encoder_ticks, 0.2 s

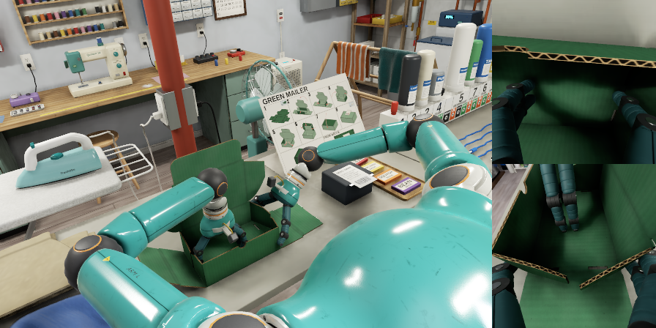R joints 84 75 -72 101 131 -42 24, 513 -119 32, 5 76 -64, 100 -7 0, 126, tips 0 -83 139, 12 83 140, -12 79 142. L joints 103 40 -74 95 79 -85 -16, 515 21 19, 10 -2 -99, 7 100 -2, 109, tips 0 64 146, 12 -62 147, -12 -63 147. Torso joints 396. Base. Camera -115 323 674, 73 -47 -49, -59 -80 -9
3008,2898,1226,3198,3539,1575,2320,126,0,-83,139,12,83,140,-12,79,142,3223,2508,1211,3130,2951,1080,1861,109,0,64,146,12,-62,147,-12,-63,147,396,0,0,2048

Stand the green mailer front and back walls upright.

3011,2893,1223,3193,3536,1577,2326,126,0,-68,146,12,80,142,-12,64,148,3214,2512,1212,3131,2950,1093,1855,107,0,59,147,12,-65,147,-12,-63,147,396,0,0,2048
